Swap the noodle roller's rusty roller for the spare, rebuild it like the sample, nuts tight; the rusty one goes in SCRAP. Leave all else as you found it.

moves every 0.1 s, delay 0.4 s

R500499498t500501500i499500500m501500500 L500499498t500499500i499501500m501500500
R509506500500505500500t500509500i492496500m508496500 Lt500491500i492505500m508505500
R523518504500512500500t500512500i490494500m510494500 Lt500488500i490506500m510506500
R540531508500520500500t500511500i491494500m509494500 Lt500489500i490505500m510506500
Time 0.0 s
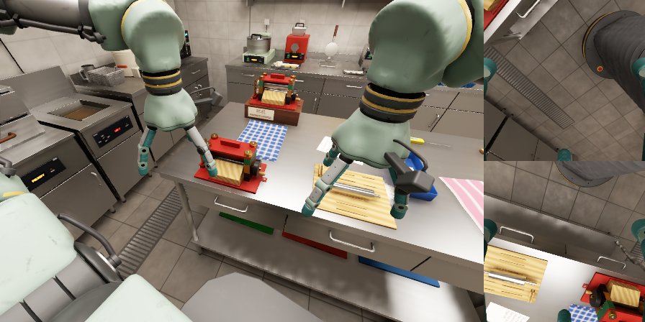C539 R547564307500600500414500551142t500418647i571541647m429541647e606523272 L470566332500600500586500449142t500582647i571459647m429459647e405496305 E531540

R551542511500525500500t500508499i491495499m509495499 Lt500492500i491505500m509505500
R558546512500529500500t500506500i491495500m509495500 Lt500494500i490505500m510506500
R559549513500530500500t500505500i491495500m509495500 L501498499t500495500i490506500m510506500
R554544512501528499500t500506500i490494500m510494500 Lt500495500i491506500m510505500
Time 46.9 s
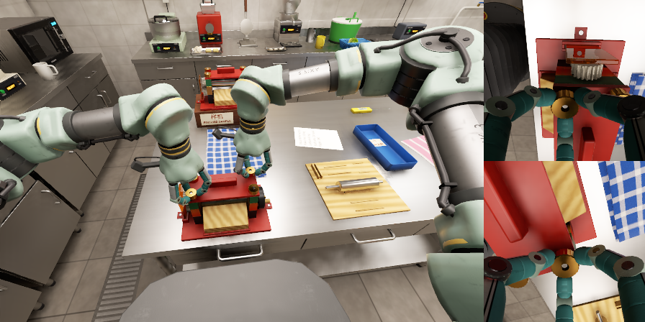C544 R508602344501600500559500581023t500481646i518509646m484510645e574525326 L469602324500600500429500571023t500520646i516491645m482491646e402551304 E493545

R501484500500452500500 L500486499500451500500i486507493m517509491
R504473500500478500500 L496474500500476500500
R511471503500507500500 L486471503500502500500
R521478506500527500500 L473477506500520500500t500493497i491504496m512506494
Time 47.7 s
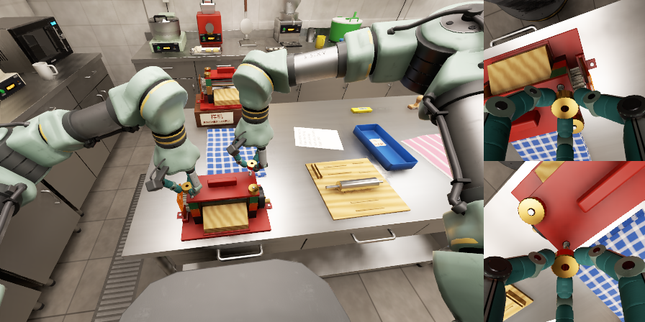C544 R511594346500600500461500592024t500481646i519509646m484510645e576518323 L466594325500600500404500473024t500520646i516491645m482490646e402554304 E493545

R549499517500569500500 L444516514500561500500
R548500517500570500500 L456527511501561500500
R543505515501569500500 L471543507501561500500
R537511513501569499500 L483556504501560500500
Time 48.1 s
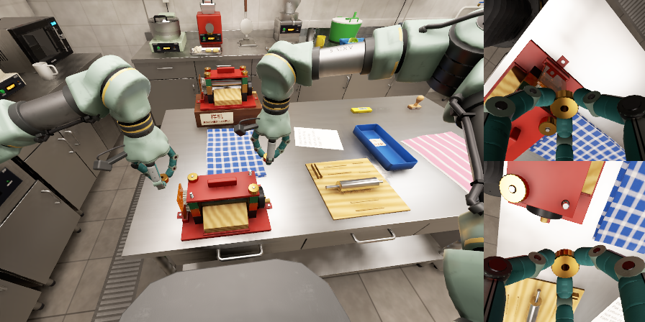C544 R523593351500600500519500598024t500481646i518509646m484510645e584519321 L448594330500600499403500524023t500519645i516490646m482490646e391549296 E493545

R528521510500569499500e514517499 L491568502500552500500
R519530507500570500500e509522503 L497573500500541500500
R511539503501570500500i482493491m513493493e505527506 L499569499500526500500
R505545500501569500500e502532508 L501559498
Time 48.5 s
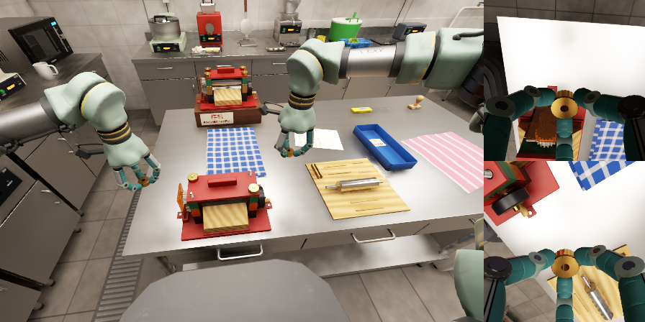C544 R538594357500600500584500555024t500481646i518509646m484510645e595522318 L434604334500600500441500581023t500519645i516491646m482490646e382548287 E493545

R502545499501565500500 L500542498
R500543498500558500500 L500528498
R500543498500542500500 L500514498
R500545498500526500500
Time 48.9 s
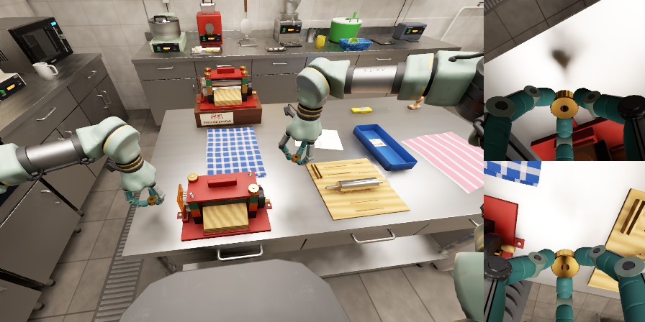C544 R545605360500600500598500478024t500481646i518510646m483510645e600529318 L432628334500600499482501598023t500519645i516491646m482490646e381559286 E493545

R500547499501512500500
R500547499
R500538499
R500528498
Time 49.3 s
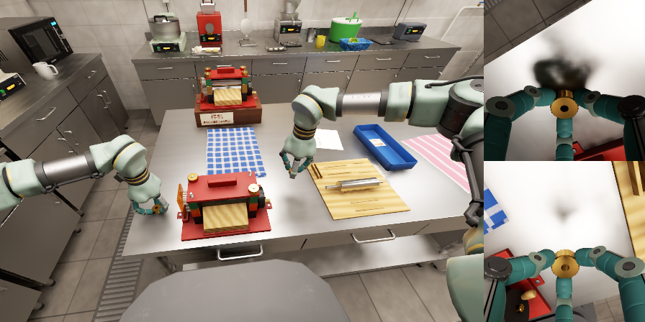C544 R545620359500600499567500426024t500481645i518510646m483509646e600539320 L432638334500600499484501599023t500519645i516491646m482490646e382565286 E493545

R500514499
hold
R500500499
hold
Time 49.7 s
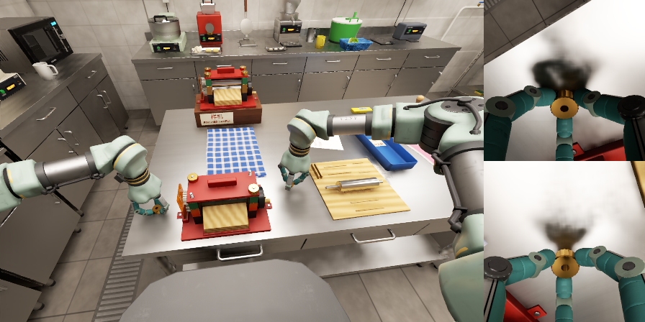C544 R545635359500600500562500421024t500481645i518510646m483509646e599549322 L432638334500600499484501599023t500519645i516491646m482490646e382566286 E493545

hold
R500499499500501500500t500505498i491495496m507497497 L501499500500501500500t500495498i493503497m509505496
Rt500499500i499500500m501500500 Lt500499500i499500500m501500500
R500499499500502500500t500498500i501501500m499501500 L501499499500502500500t500502500i501499500m499499500
R500495499500502500500t500497500i502501500m498501500 L500496499t500503500i502499500m498499500
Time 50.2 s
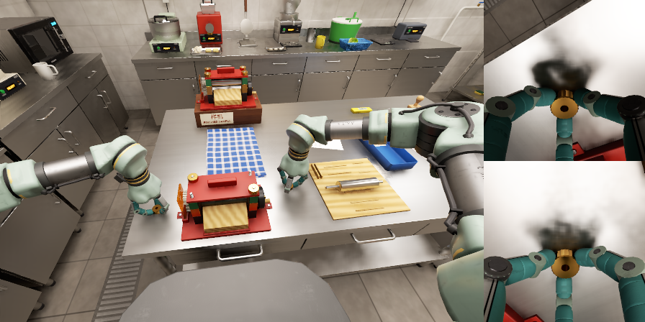C544 R545638359500600500562500421023t500481645i518510646m483509646e598551322 L432638334500600499484501599023t500519645i516491646m482490646e382566286 E493545

R500479499500507500500t500497500i503502500m497502500 L500485499501503500500t500504500i503498500m497499500
R500458499500515500500t500497500i503502500m497502500 L500472499501506500500t500504500i503498500m497498500
R500436499500533500500t500497500 L500463499501521500500t500502500
R500424497500550500500t500497500i502501500m498502500 L500459498500537500500t500502500i503498500m498499500
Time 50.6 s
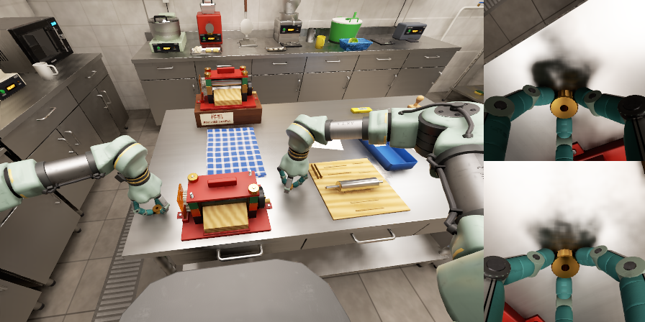C544 R545638360500600500561500420027t500479646i519511646m481510646e598552322 L432638334500600499485501599027t500521646i518490646m481489647e382566286 E493545

R498421496500561500500t500497501m498501500 L500457498500553500500m498499500
R496425494500565500500 L500453499500563500500t500502501i502499500
R488437488500564500500i501500500 L500451499500568500500
R479450482500562500500e490476500 L500450500500569500500
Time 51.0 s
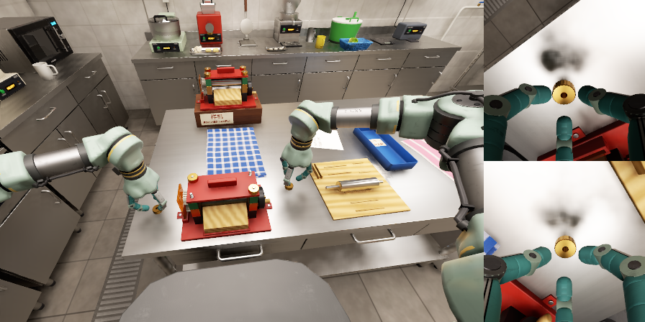C544 R545625359500600500541500409034t500475646i522513646m478512646e600546321 L432630334500600500498500600034t500525646i521488646m478487647e381561286 E493545

R468466472500561500500 L501451499500569500500i501500500
R459478465500560500500 L502453499500568500500
R451489457500561500500m499501500e475513516 L506458499500567500500
R446495453499562500500e467534523 L511464500500565500500
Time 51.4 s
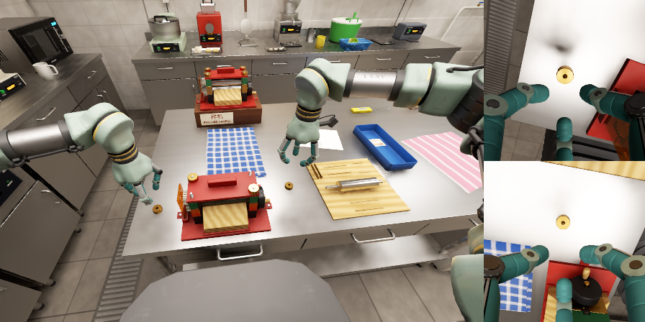C544 R543601358500600500470500405038t500473647i523513646m477513646e601534318 L432615334500600500563500578038t500527647i523487646m476486647e381549286 E493545

R446499453499560501500e464542524 L520473502499566500500
R449499456500557501500e458536522 L529481503499567500500
R460504464500546501500e463526516 L538489504500569500500
R472511474500533500500 L544494505500570500500
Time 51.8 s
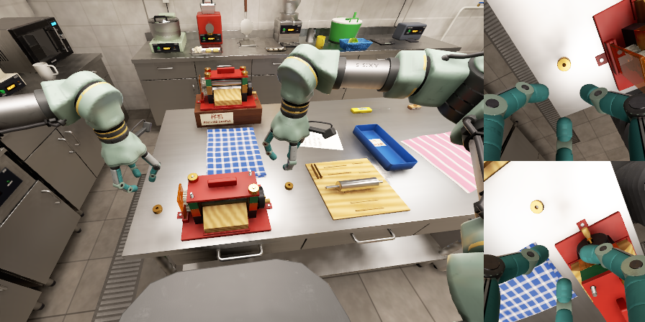C544 R529594346501600501416501446038t500473647i524513646m476513646e596531320 L433600334500600500599500511039t500527647i524487646m476486647e382536285 E493545

R485520484500519500500 L548496505500570500500
R494527492 L550498505500570500500
R499524497 L549499505500568499500
L545499505500564499500
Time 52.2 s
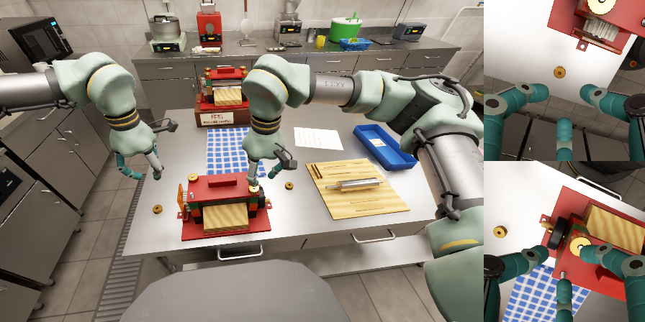C544 R513594332500600500400500504039t500473647i524513646m476514646e584543327 L443594336500600499579500439039t500527647i524487646m476486647e388529289 E493545

L536504503500552499500
L526511501500538499500
L515521500500522499500
L507527499
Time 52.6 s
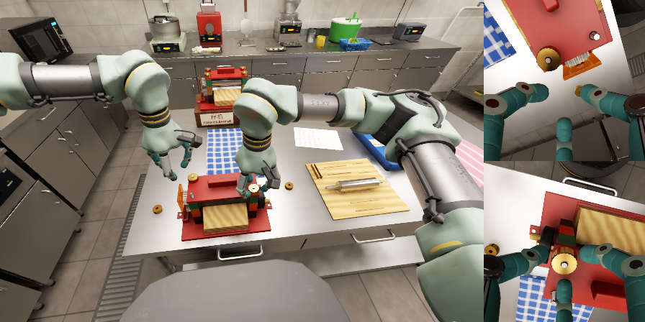C544 R510603329500600500401500516039t500473647i524513646m476514646e580550329 L460594338500600499502499400039t500527647i524487646m476486647e403525299 E493545

R499499499 L502523499
L500514499
hold
hold
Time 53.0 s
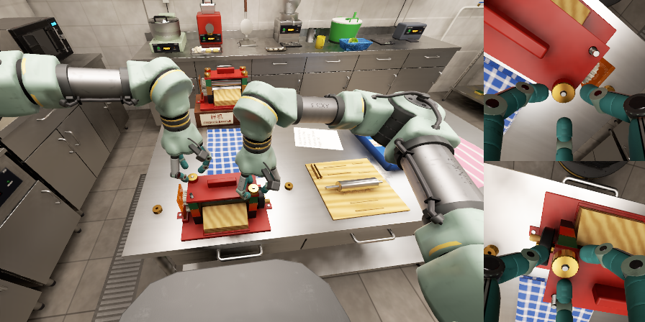C544 R510603329500600500401500516039t500473647i524513646m476514646e580550329 L467598339500600499469499405039t500527647i524487646m476486647e408526303 E493545

hold
R500499499500499500500t500505500i496498500m504498500 Lt500495500i496502500m505503500
R500499499500498500500m509495500 L500499499500499500500
Rt500505500i496498500 L500499499500498500500t500495500i496502500
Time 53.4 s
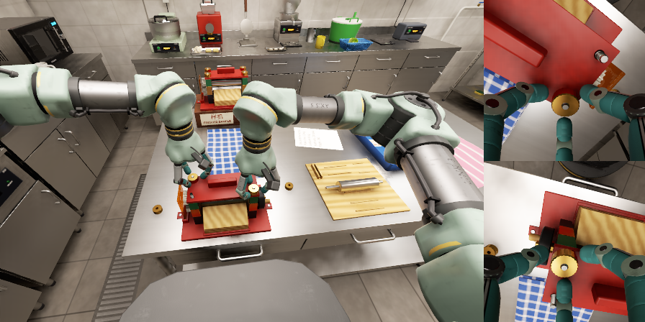C544 R510603329500600500401500516039t500473647i524513646m476514646e580551329 L467604339500600499468499405039t500527647i524487646m476486647e408530304 E493545

R500499499500498500500t500505500i496498500m504498500 L500499499500497500500t500495500i496502500m505503500
R500499498500497500500t500504500i496498500m499500500 L500498498500497500500t500495500i496502500
Rt500501499i499499499m502499499 L500498498500497500500t500499500i498501500m501501500
R501499499500497501500t500506497i492495496m510494496 Lt500493497i493504497m508505496
R501499499500494500500t500511495i487492493m517491492 L500499499500494500500t500488494i486509492m516510491
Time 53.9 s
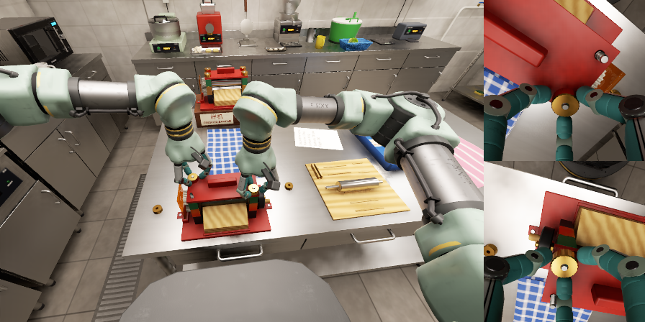C544 R510603330500600500401500514029t500478647i520512647m482511647e580550329 L467604339500600499469499405030t500523647i521488646m480489647e408530304 E493545

R501498499500476500500t500511495 L500499499500476500500t500483491i481512488m521513487
R500498498500455500500i487492493 L500498499501454500500t500484492m519512488e499510502
R500498498500439500500 L501498498501438500500i482510490
R500498499500432500500 L501498498500432501500m517513489
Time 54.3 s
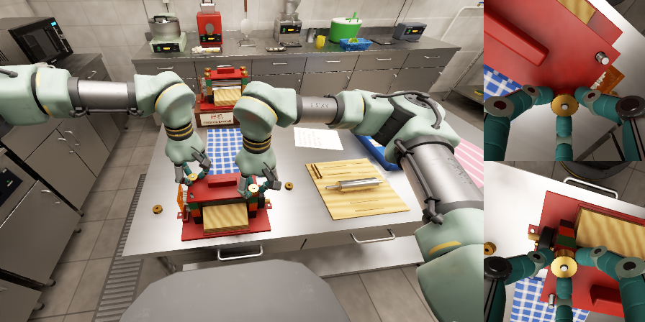C544 R510603329500600500401500511026t500479646i518511646m482510646e580550329 L467603339500600499472499404026t500521647i518489647m482489647e408530304 E493545

R501498499500431500500i488493494 L501498499500430500500
R501498499500430500500 L501498499500429500500
R501498499500430500500 L501498499501429500500
R500498499500430500500 L501498499500429500500
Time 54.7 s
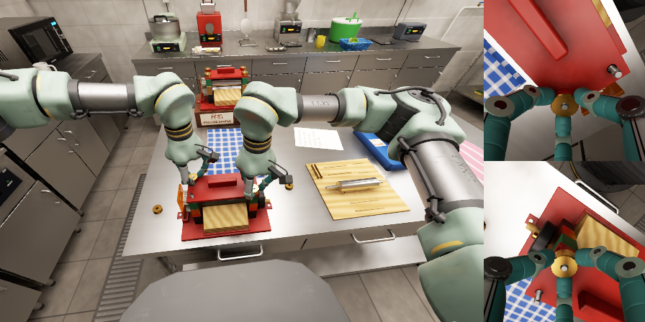C544 R510603329500600500404500472024t500480646i518510646m483510646e580547329 L467604339500600500512499401023t500520646i517491646m484489646e407532304 E493545

R500498499500430500500 L501498499500429500500
R500498499500431500500 L501498499500429500500e499514502
R500498499500430500500 L501498499500430500500
R500498499500430500500 L501497499500430501500m517514489
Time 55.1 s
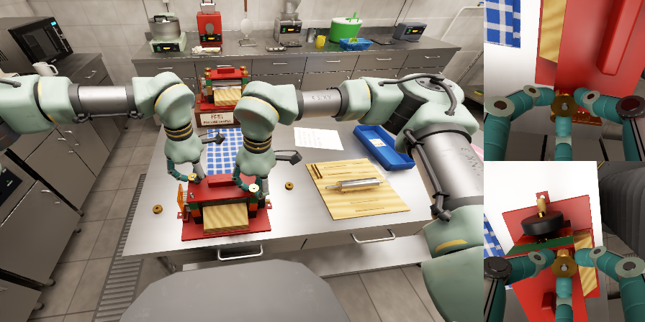C544 R510603329500600500453500412024t500480646i518510646m483510646e581541328 L467604339501600500580499440023t500520646i517490646m484489646e406535304 E493545

R501498499500430500500 L501498499500429501500
R501498499500430500500 L501498499500429501500e502516503
R501498499500430500500 L501498499501429500500
R500498499500430500500 L500498499501429500500
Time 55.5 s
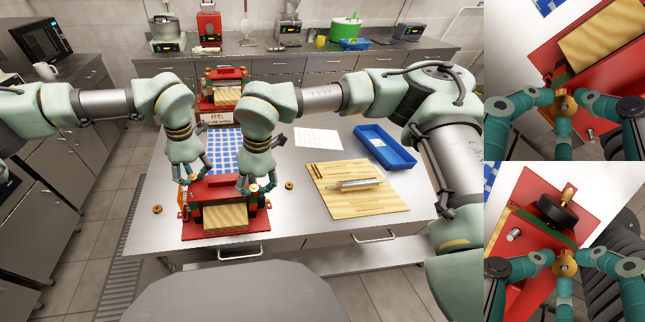C544 R510603330500600500531500405024t500480646i518510646m483510646e580536327 L467603339501600500599499516023t500519646i517490646m484489646e405539305 E493545

R501497499500431500500 L500498499500429500500
R501498499500430500500 L500497499500429500500
R501498499500430500500 L500498499500430500500
R500498498500430500500t500512495i486492493m517491491 L500497499500430500500e504518503
